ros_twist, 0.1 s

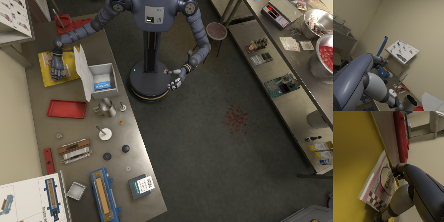R 357 -721 868, 23 -52 -82, 94 35 4, 96, tips 16 -13 122, 21 113 120, 4 109 122, -13 108 121, -28 105 102. L 561 74 1169, 20 -96 -17, -95 -15 -29, 96, tips 15 12 123, 21 -106 124, 4 -106 125, -13 -107 122, -28 -104 102. Base. Camera 1079 -51 2062, -33 12 -94, 4 99 11

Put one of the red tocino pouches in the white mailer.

right_twist: {linear: {x: -0.048, y: 0.124, z: -0.001}, angular: {x: 0.00, y: 0.00, z: 0.00}}
right_gripper: {position: 0.094}
right_thumb: {thumb_x: -0.001, thumb_y: -0.012, thumb_z: 0.005}
right_index: {index_x: -0.002, index_y: -0.014, index_z: 0.010}
right_middle: {middle_x: 0.000, middle_y: 0.000, middle_z: 0.000}
right_ring: {ring_x: 0.000, ring_y: 0.000, ring_z: 0.000}
right_little: {little_x: 0.000, little_y: 0.000, little_z: 0.000}
left_twist: {linear: {x: 0.000, y: 0.000, z: 0.000}, angular: {x: 0.00, y: 0.00, z: 0.00}}
left_gripper: {position: 0.096}
left_thumb: {thumb_x: 0.000, thumb_y: 0.000, thumb_z: 0.000}
left_index: {index_x: 0.000, index_y: 0.000, index_z: 0.000}
left_middle: {middle_x: 0.000, middle_y: 0.000, middle_z: 0.000}
left_ring: {ring_x: 0.000, ring_y: 0.000, ring_z: 0.000}
left_little: {little_x: 0.000, little_y: 0.000, little_z: 0.000}
cmd_vel: {linear: {x: 0.000, y: 0.000}, angular: {z: 0.00}}
